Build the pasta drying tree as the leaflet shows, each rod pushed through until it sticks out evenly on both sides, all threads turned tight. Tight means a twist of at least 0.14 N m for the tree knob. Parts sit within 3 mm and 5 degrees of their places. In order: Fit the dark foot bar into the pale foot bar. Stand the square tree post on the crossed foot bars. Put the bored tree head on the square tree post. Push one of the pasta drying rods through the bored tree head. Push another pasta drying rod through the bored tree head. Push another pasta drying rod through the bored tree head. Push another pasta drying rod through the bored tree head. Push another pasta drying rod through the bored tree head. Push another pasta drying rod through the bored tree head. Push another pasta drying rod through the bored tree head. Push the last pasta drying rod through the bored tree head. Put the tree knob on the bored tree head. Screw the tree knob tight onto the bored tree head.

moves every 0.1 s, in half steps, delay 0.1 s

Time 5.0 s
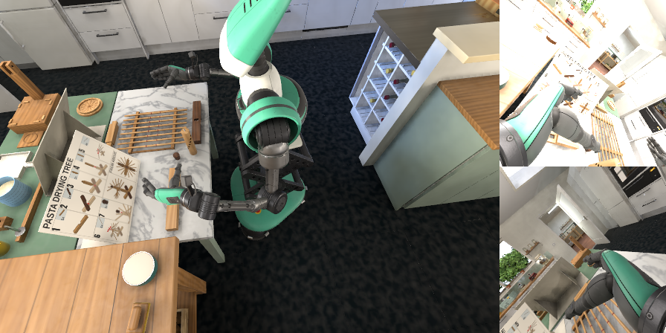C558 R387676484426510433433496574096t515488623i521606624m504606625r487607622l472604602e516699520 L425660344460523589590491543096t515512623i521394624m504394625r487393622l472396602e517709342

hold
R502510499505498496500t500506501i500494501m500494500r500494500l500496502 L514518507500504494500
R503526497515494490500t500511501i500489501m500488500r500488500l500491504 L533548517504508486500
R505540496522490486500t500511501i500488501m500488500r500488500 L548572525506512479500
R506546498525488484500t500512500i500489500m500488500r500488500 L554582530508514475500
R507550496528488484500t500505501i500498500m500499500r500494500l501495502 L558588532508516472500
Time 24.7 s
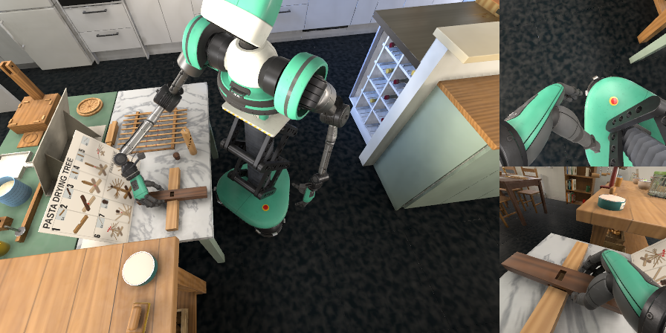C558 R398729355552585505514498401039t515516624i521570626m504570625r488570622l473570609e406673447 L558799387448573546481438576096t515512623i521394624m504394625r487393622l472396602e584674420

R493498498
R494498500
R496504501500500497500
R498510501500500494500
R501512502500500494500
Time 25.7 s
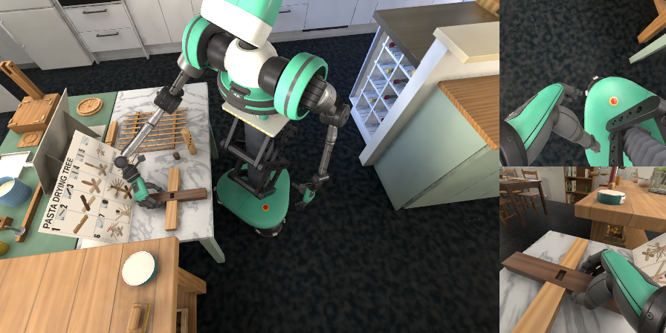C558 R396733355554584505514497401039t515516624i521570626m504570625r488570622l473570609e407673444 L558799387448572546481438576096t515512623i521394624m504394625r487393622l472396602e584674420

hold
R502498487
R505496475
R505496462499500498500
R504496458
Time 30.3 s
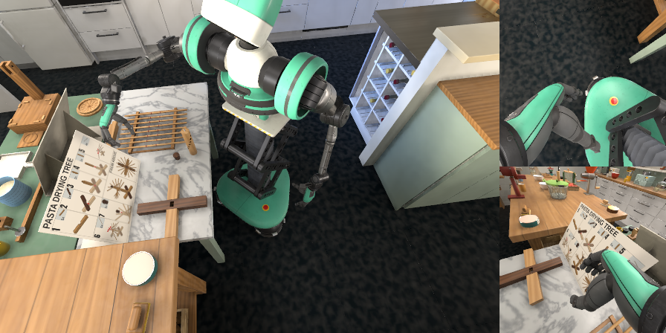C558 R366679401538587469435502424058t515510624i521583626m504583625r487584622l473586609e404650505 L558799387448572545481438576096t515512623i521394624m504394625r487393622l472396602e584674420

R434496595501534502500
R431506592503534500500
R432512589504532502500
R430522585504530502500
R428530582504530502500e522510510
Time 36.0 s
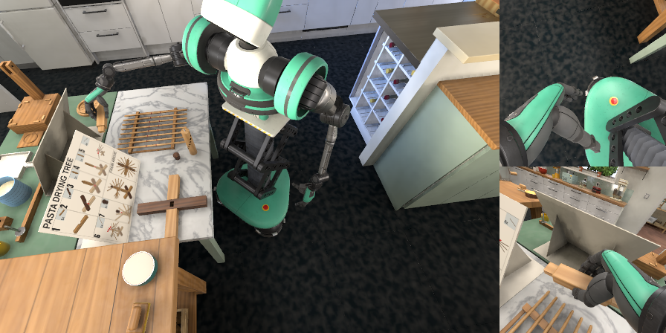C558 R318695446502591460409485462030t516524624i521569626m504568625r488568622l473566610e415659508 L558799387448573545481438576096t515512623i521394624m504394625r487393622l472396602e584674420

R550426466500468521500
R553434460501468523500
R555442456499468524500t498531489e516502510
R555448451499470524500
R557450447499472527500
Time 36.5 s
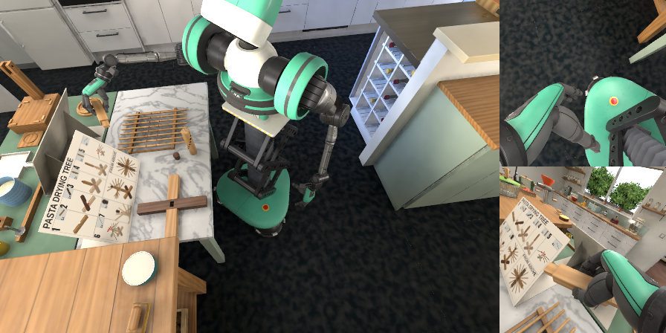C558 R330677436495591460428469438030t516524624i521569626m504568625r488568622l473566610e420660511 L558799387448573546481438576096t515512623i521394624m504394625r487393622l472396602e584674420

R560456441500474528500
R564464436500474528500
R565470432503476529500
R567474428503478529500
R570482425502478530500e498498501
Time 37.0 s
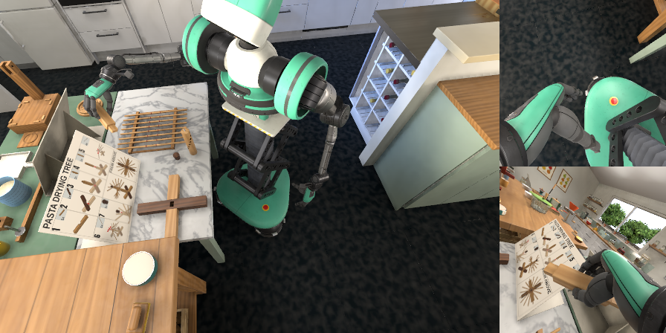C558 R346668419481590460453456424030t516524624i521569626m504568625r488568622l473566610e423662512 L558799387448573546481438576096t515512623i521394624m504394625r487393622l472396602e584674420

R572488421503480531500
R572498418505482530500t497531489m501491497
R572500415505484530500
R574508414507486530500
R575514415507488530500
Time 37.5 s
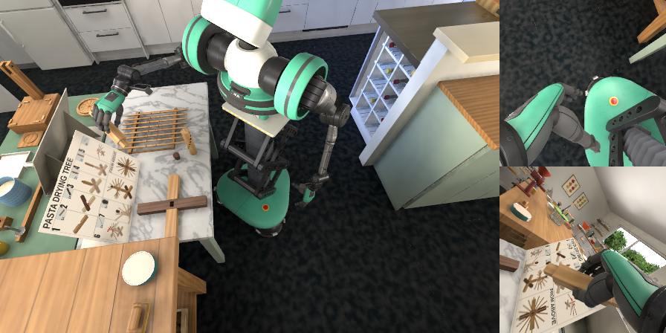C558 R363666397464584459480450416030t515523624i521569626m504568625r488568622l473566610e420662510 L558799387448573546481438576096t515512623i521394624m504394625r487393622l472396602e584674420

R574522417509490529500
R572528418510490528500e484540440
R571532419510492528500
R571536419512492527500
R569544423513494525500
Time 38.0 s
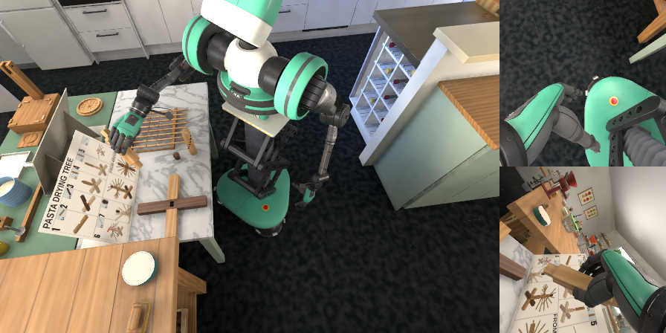C558 R381673376446576464499457410030t515523624i521569626m504568625r488568622l473566610e415670497 L558799387448573546481438576096t515512623i521394624m504394625r487393622l472396602e584674420

R568554429513496525500
R568566435516498525500
R566570439518500524500
R563572444518500521500
R555574451517500520500
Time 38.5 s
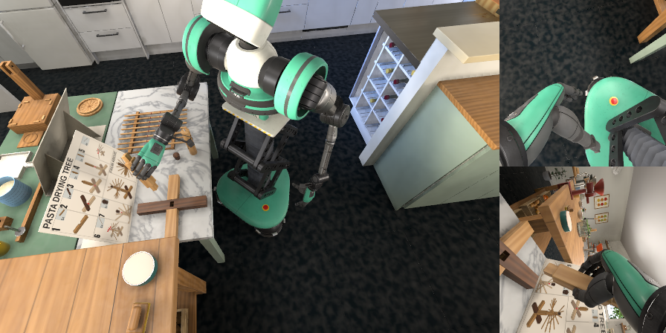C558 R397688358431567473509472404030t515523624i521569626m504568625r488568622l473566610e421683477 L558799387448573546481438576096t515512623i521394624m504394625r487393622l472396602e584674420

R540570464513500515500
R527562477508500509500
R512548490
R506532498
R498514501500500500500
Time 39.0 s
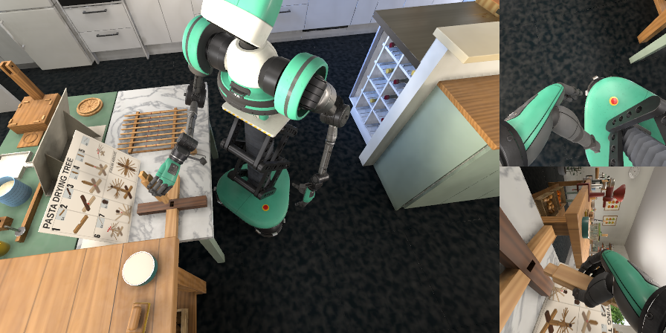C558 R405704352425562479511481402030t515523624i521569626m504568625r488568622l473566610e430689468 L558799387448572546481438576096t515512623i521394624m504394625r487393622l472396602e584674420

R500506500
hold
R500500500
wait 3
R506508498501498502500
R515516496505496503500
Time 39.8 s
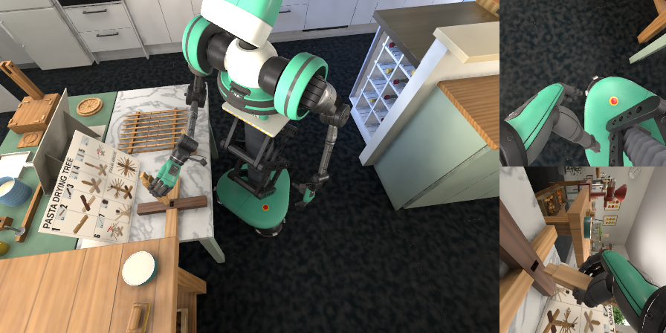C558 R405705352425562479512481402030t515523624i521569626m504568625r488568622l473566610e431689468 L558799387448572546481438576096t515512623i521394624m504394625r487393622l472396602e584674420

R518520493507496502500
R515516493507496502500
R507514496
R503512500
R495508504
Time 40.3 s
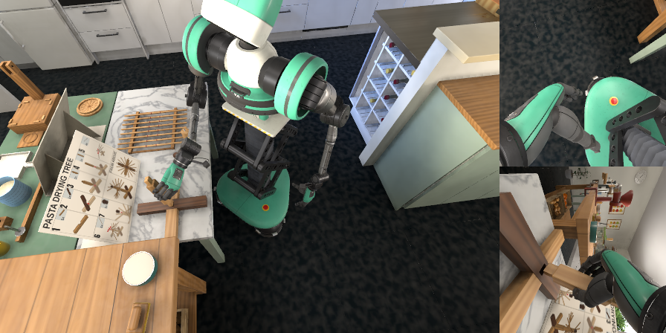C558 R408710350424562480515486402030t515523624i521569626m504568625r488568622l473566610e432689467 L558799387448572546481438576096t515512623i521394624m504394625r487393622l472396602e584674420

R491504505t496531489i500483495m500492497r500496499l501497499
R488500508
R491500508
R498500501504502507500
R507502496507502515500
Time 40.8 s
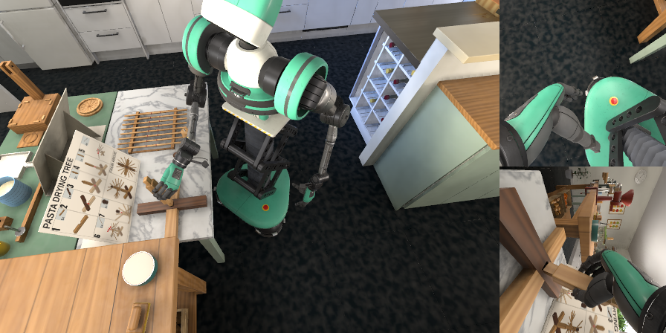C558 R406711352424562479515486402030t515523624i522569626m504568625r487568622l473566609e431689469 L558799387448572546481438576096t515512623i521394624m504394625r487393622l472396602e584674420

R513502494511502519500
R515502493511502519500
R513502494510502518500
R513504494509502516500
R510504494510502515500l500499500
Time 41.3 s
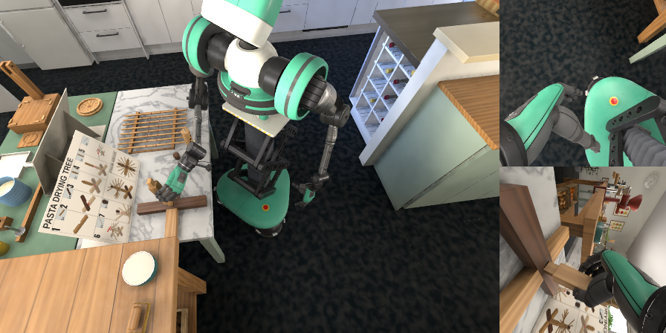C558 R409711350416552485515495401030t515524624i522569626m504568625r487568622l473566609e434690464 L558799387448572546481438576096t515512623i521394624m504394625r487393622l472396602e584674420

R512504492510500515500
R510506494509500514500
R509508495506500510500
R506510498
R503510500
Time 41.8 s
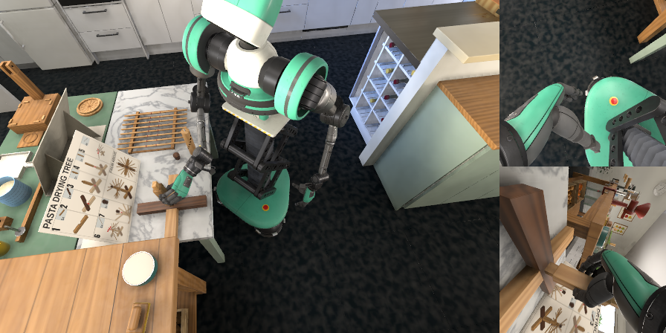C558 R412712348410543489514504401030t515524624i522569626m504569625r487568622l473566609e436691460 L558799387448572546481438576096t515512623i521394624m504394625r487393622l472396602e584674420

R500510500
R502510499
R502510499
R503510500
R503510500
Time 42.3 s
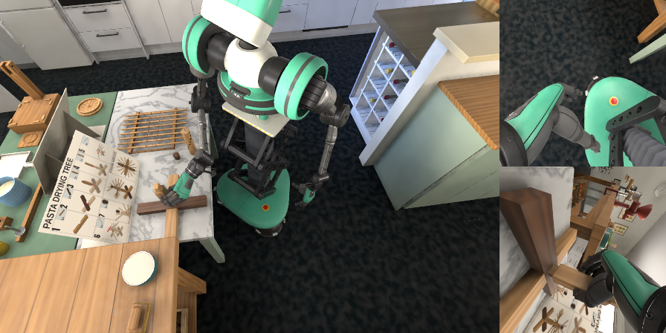C558 R412715348410542489514505401030t515524624i522569626m504569625r487568622l473567609e437691460 L558799387448572546481438576096t515512623i521394624m504394625r487393622l472396602e584674420

R501512502503500500500
R500508500
R500508500
R500506500
hold
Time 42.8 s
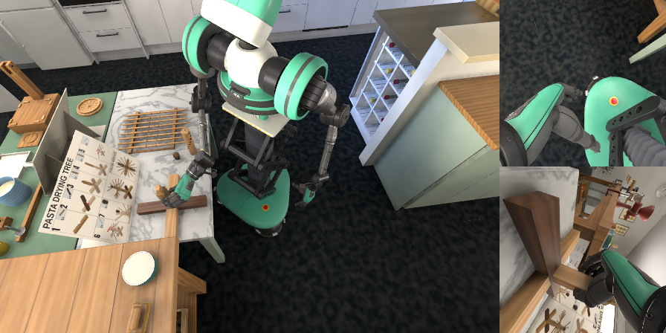C558 R412718348410542490514505401030t514524624i522569626m504569625r487568622l473567609e437691459 L558799387448572546481438576096t515512623i521394624m504394625r487393622l472396602e584674420

Rt498531489l501497499
hold
Rt498524493i499487496m500494498r500497499l500498500
Rt499508498i500496499m500498499r500499500l500499500
Rt500499500i500501500m500501500r500501500l500501500
Rt500499500i500501500m500501500r500502500l500502500
Rt500499500i500502500m500502500r500502500l500503500
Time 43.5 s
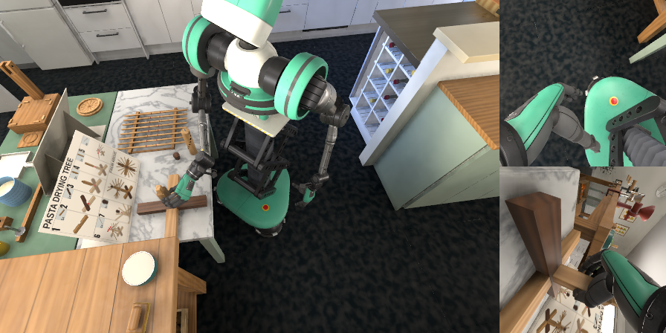C558 R412718348410542490514505401032t515522624i522569626m504569625r487568622l473567609e437691459 L558799387448572546481438576096t515512623i521394624m504394625r487393622l472396602e584674420

Rt500499500i500502500m500503500r500503500l500503500
Rt500495500i500505500m500506500r500506500l500507500
Rt500490500i500510500m500510500r500511500l500511500
Rt500493500i499508500m500507500l500510500
Rm500504500l500507500
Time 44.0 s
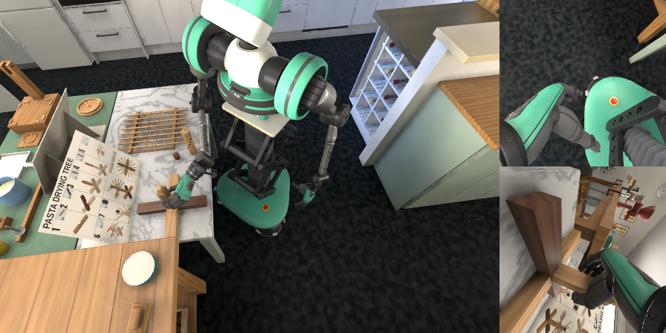C558 R412718348410542490514506401048t515515625i522578626m504578625r487578622l473578609e437691459 L558799387448572546481438576096t515512623i521394624m504394625r487393622l472396602e584674420

Rr500501499
hold
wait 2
R524488503t500498500i500502500m500503500r500503500l500503500
R550476507t500495500i500506500m500506500r500506500l500506500
R563464510
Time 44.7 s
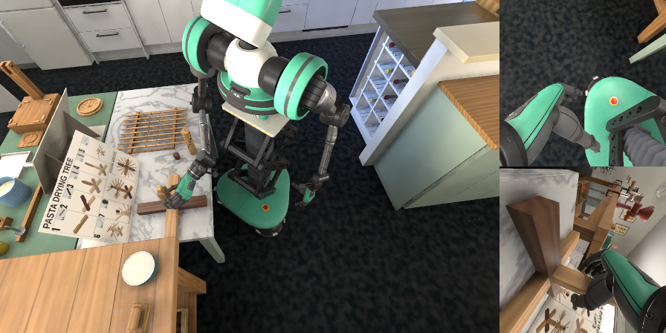C558 R415717348410542490514506401054t515512624i521581626m504581625r487582621l473584609e438691459 L558799387448573546481438576096t515512623i521394624m504394625r487393622l472396602e584674420

R560456509500502500500
R546440511498504501500e501500486
R530424511498504501500e486496480
R509404511500506503500e489496475
R496392511500508503500e497496469
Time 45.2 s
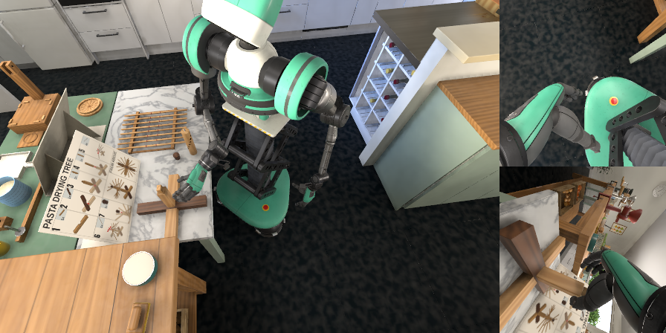C558 R427701351409542491512505401063t514508624i521586626m504586625r487586621l473589609e441692458 L558799387448572546481438576096t515512623i521394624m504394625r487393622l472396602e584674420

R490386513500510503500e479492457
R489388515500512503500e479488450
R483392520501516504500
R478402524500518503500
R475432532500522503500
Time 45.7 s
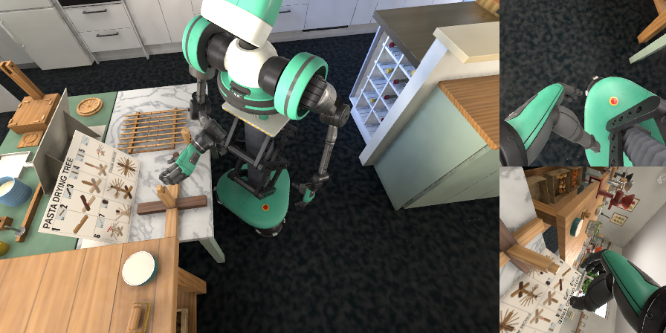C558 R424673355408539500502505400063t514508624i521586626m504586625r487586621l473589609e438690447 L558799387448572546481438576096t515512623i521394624m504394625r487393622l472396602e584673420

R470468536500526503500
R472516535500526503500
R476550528500522500500
R486556520500516500500
R493542511500510500500
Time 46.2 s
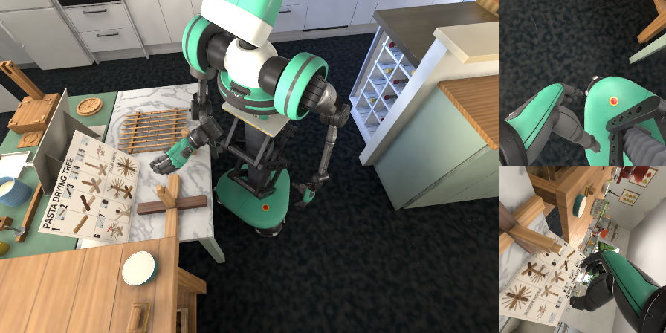C558 R418673364409538519482505402063t514508624i521586626m504586625r487586621l473588609e439690446 L558799387448572546481438576096t515512623i521394624m504394625r487393622l472396602e584674420

R500524503
R500510500
hold
hold
hold
B499504496
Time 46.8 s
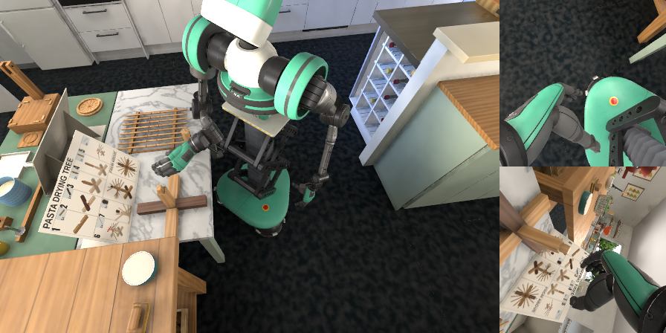C558 R417677365410538521479505402063t514508624i521586626m504586625r487586621l473588609e440691449 L558799387448572546481438576096t515512623i521394624m504394625r487393622l472396602e584674420

B496512490
B493520482
B491528475
B489534469
B487539465
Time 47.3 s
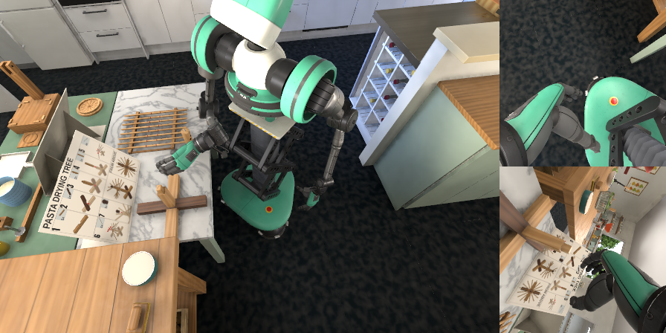C558 R422677367411538526473505404063t514508624i521586626m504586625r487586621l473588609e448691449 L564799381451573548485438577096t515512623i521394624m504394625r487393622l472396602e590674414

B487542462
B487544460
B487543461
B487541463
B488537467
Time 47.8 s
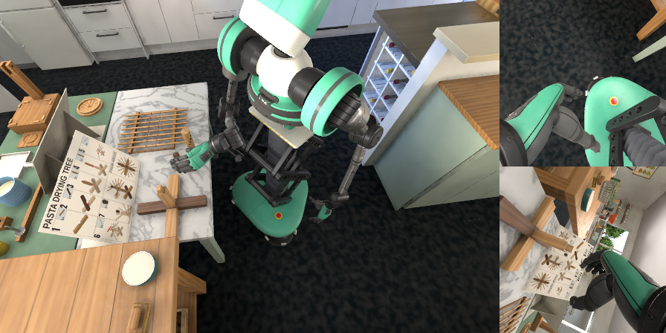C558 R436677369416538538461505408063t514508624i521586626m504586625r487586621l473588609e471691448 L578799364458572555496438579096t515512623i521394624m504394625r487393622l472396602e608674393

B490531472
B492523479
B495515486
hold
hold
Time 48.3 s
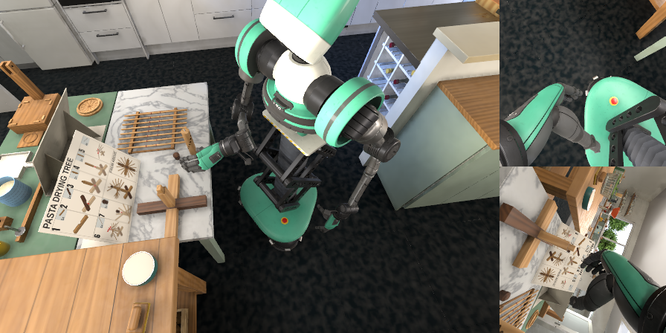C558 R443677370419538545453505412063t514508624i521586626m504586625r487586621l473588609e487691445 L584799353462572558502438579096t515512623i521394624m504394625r487393622l472396602e618674379

hold
hold
hold
hold
hold
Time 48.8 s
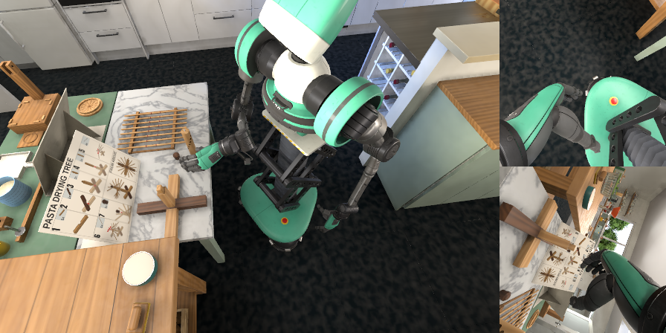C558 R443677370419538545453505412063t514508624i521586626m504586625r487586621l473588609e487691445 L584799354463572558502438579096t515512623i521394624m504394625r487393622l472396602e618674378

hold
R486518514500512500500
R475534529500524500500
R469548537497532500500
R467552541498534501500
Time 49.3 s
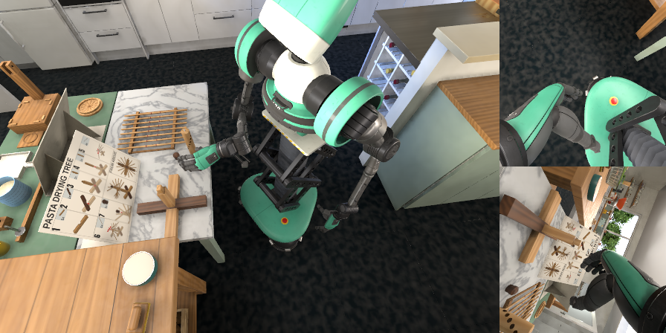C558 R440682374424538553444505417063t514508624i521586626m504586625r487586621l473588609e488691446 L584799354463572558502438579096t515512623i521394624m504394625r487393622l472396602e618674378

R468556548500534503500
R470556551500534503500
R474558556501534504500
R478558558502534506500
R482558562504532505500
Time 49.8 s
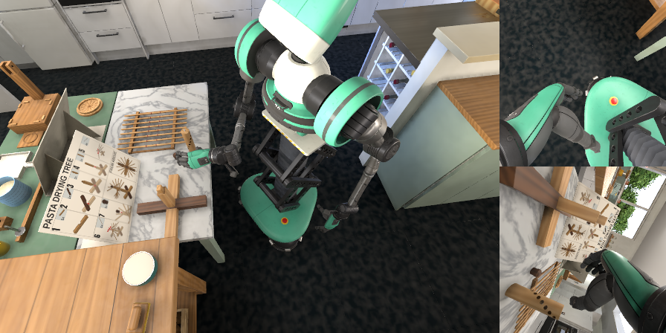C558 R433697389443536574421503438063t514508624i521586626m504586625r487586621l473588609e490692449 L584799354463572558502438579096t515512623i521394624m504394625r487393622l472396602e618674378

R483556564505530506500
R485548560504524505500
R486536551502516506500
R488522536
R491512521501504502500
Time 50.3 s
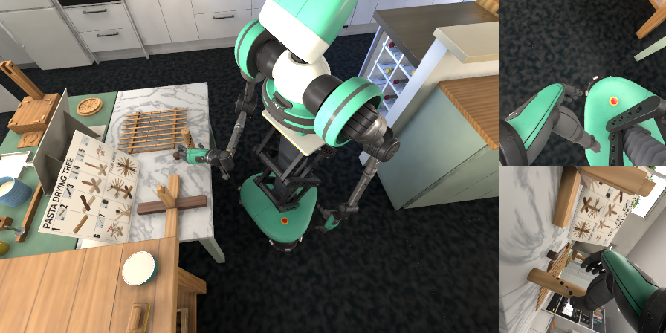C558 R430709404458531585410500456063t514508624i521586626m504586625r487586621l473588609e492692454 L584799354463572558502438579096t515512623i521394624m504394625r487393622l472396602e618674378

R495504510e491498508
hold
hold
hold
hold
R490510522e520502517
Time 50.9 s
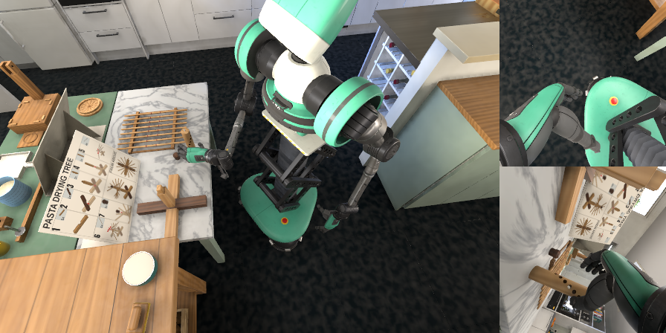C558 R429710406459531586410500457063t514508624i521586626m504586625r487586621l473588609e491692456 L584799354463572558502438579096t515512623i521394624m504394625r487393622l472396602e618674378

R479522544500498500500e525502536
R476526555
R477520551
R478514542
R483512533
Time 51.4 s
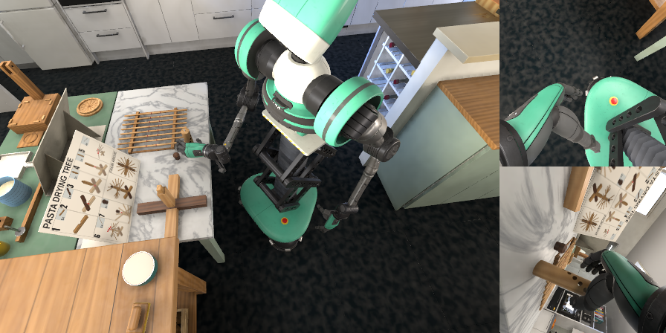C558 R424714417458531586410500456063t514508624i521586626m504586625r487586621l473588609e494692464 L584799354463573558502438579096t515512623i521394624m504394625r487393622l472396602e618674378

R488508523
R493504514
R497502505
hold
hold
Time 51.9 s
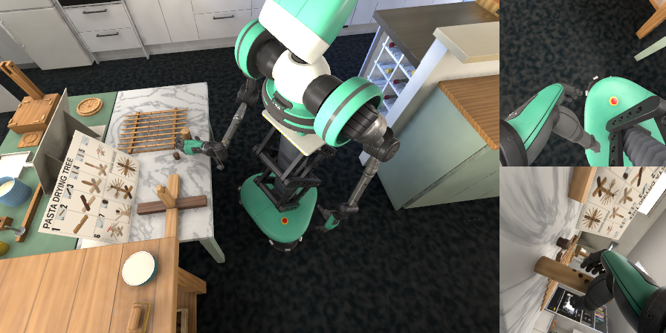C558 R422716421458531586410500456063t514508624i521586626m504586625r487586621l473588609e494691468 L584799354463572558502438579096t515512623i521394624m504394625r487393622l472396602e618674378

hold
Rt501506500i500496500m500494500r500494500l500496500
Rt501512500i500490500m500489500r500488500l500490500
Rt500512500i500489500m500488500r500488500l499490500
Rt500511500i500489500m500488500r500488500l499490499
Rt500510500i500488500m500488500r500488500l500490500
Rt500510500i500487500m500489500r500489500l500489500
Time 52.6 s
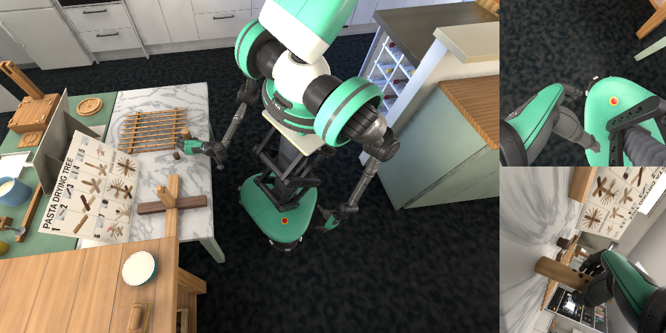C558 R422716421458531586410500456039t515520625i521575626m504573626r487573621l472577609e494691468 L584799354463572558502438579096t515512623i521394624m504394625r487393622l472396602e618674378

Rt500498500i500496500m500500499r501500500l500495500
Rt501513497i500495498m500498498r501499500l500495500
Rt502526492i500491496m501496497r501498499
Rt503534488i499486495m501493497r500496499l500498500
Rt503532489i499485496m501493498r500496499l500497499
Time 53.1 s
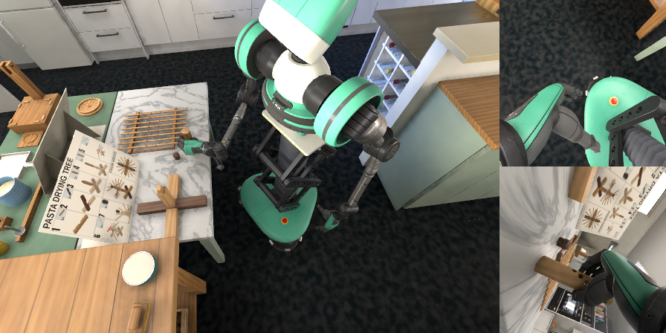C558 R422716421459531586410500456032t515521625i521569625m504568625r488567622l472568610e494691468 L584799354463572558502438579096t515512623i521394624m504394625r487393622l472396602e618674378

Rt502532489i499483495m500491497
Rr500496499
Rl501497500
Rm500491498r500496499
R498488501
R500464500
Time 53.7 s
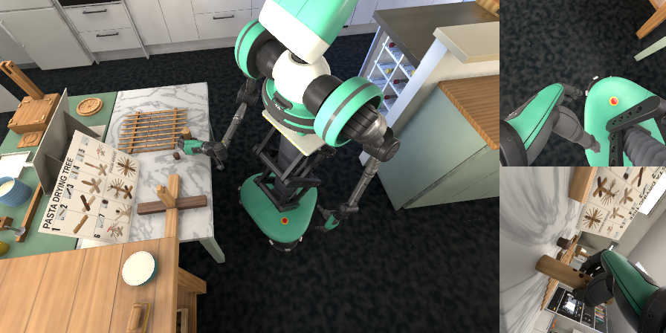C558 R422716421459531586410500456031t516523624i521569625m504568625r487567622l472568609e494691468 L584799354463572558502438579096t515512623i521394624m504394625r487393622l472396602e618674378

R499440496500496500500
R498422486499492498500
R495414470496486498500
R492410454496480498500t499531489i500482495m501492497r501496499
R489410441495474497500
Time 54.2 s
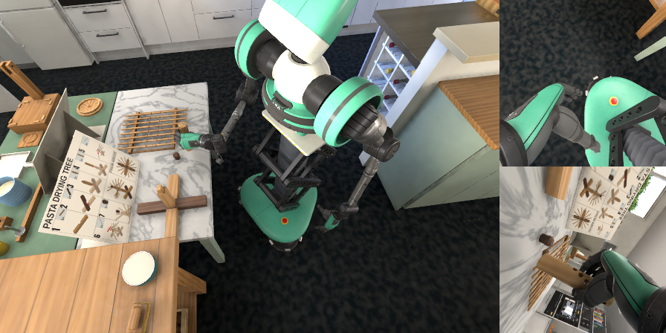C558 R421701418454533583413500451030t517523624i520569625m503567626r487566621l473566609e492690469 L584799354463572558502438579096t515512623i521394624m504394625r487393622l472396602e618674378

R489412434495470497500e465496472
R487416429493466495500
R486420425493466495500
R485426424492464496500
R484430422492462496500
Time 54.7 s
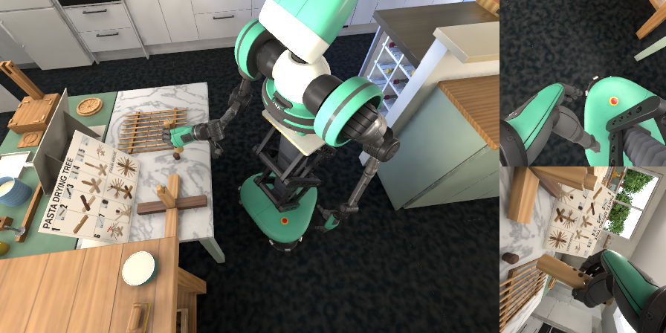C558 R417679400435539566429500430030t517523624i521569625m504567625r488566621l473566609e484689460 L584799354463572558502438579096t515512623i521394624m504394625r487393622l472396602e618673378

R484434422492462496500
R484438419492462496500t498531489
R483448418492462494500
R481454419492460494500
R481462419490460495500
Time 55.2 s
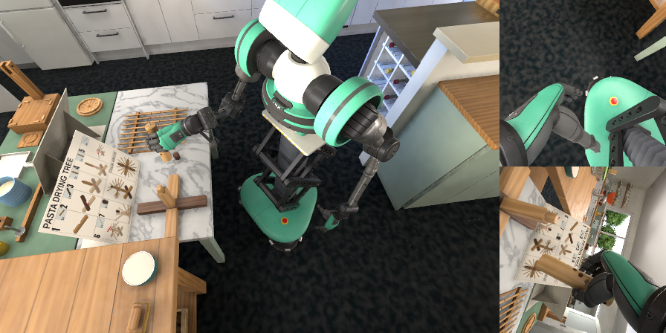C558 R412663378420545539455497411030t516523624i521569625m504567625r488566621l473566609e475687448 L584799354463572558502438579096t515512623i521394624m504394625r487393622l472396602e618673378

R483470420490460495500
R482482423490462495500
R483496428492466496500
R484512440495472497500
R488528458495478497500t497531489
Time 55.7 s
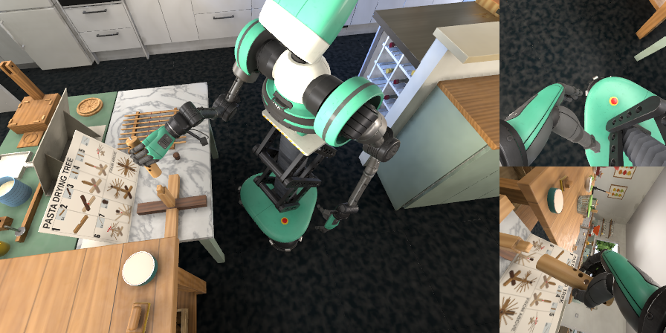C558 R407657357414550508486491401030t516523624i521569625m504567625r488566621l473566609e468682441 L584799354463572558502438579096t515512623i521394624m504394625r487393622l472396602e618673378

R493536477
R498534491499494498500
R499522498
R500512500
R500506500
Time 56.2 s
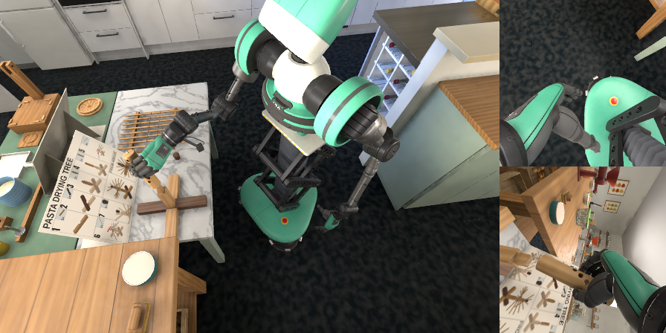C558 R405664350414552497497490401030t515523624i521569625m504567625r488566622l473567609e468682443 L584799354463572558502438579096t515512623i521394624m504394625r487393622l472396602e618673378

hold
hold
hold
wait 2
R496506501502504499500
R490514503505506496500
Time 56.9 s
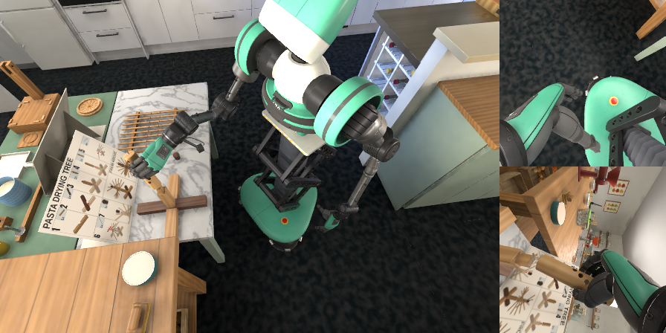C558 R405665350414552497497490401030t515523624i521569625m504567625r488566622l473567609e468683443 L584799354463572558502438579096t515512623i521394624m504394625r487393622l472396602e618673378

R490516503506506498500
R490514503506504498500
R496514501
R498512501
R506508498
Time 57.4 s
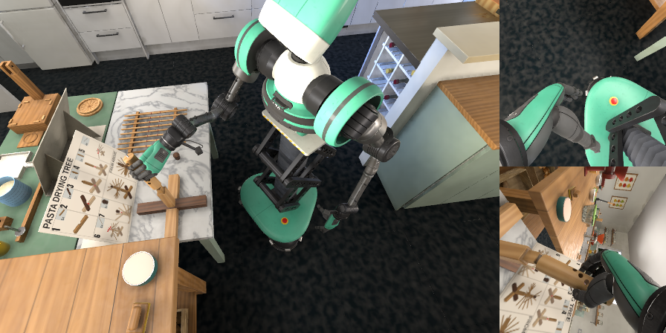C558 R403669351416554503493494400030t515523624i521569625m504567625r488566622l473567609e468682442 L584799354463572558502438579096t515512623i521394624m504394625r487393622l472396602e618673378

R509504495
R512500492
R512500492501502502500
R512500492502502506500
R515500493505502512500
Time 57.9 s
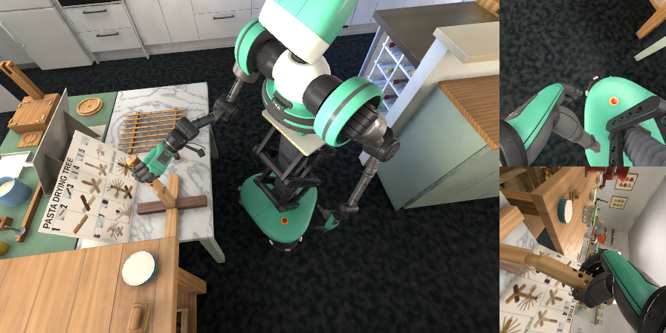C558 R405670350415553504492494400030t515522624i521569625m504567625r488566622l473567609e469683442 L584799354463572558502438579096t515512623i521394624m504394625r487393622l472396602e618673378

R516500494507502515500
R516500494507502515500
R513500494507500515500
R510502494506500513500
R509502495508500512500
